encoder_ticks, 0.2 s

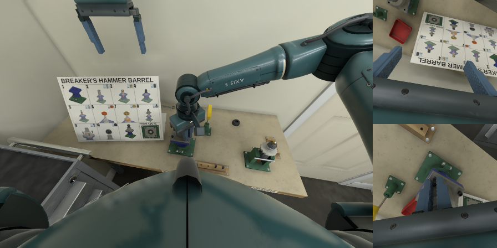R joints 103 13 -112 104 -82 69 -128, 386 -3 142, 1 0 -100, -57 82 0, 8. L joints 130 30 -113 77 -57 97 -138, 499 184 407, 0 0 -100, 0 100 0, 110. Torso joints 400. Base. Head 0 50. Camera 107 0 543, 64 0 -77, 0 -100 0
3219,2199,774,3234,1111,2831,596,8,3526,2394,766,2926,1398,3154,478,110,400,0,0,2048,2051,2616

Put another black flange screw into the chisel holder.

3205,2195,763,3231,1094,2818,600,0,3526,2394,766,2925,1398,3154,478,110,400,0,0,2048,2050,2615
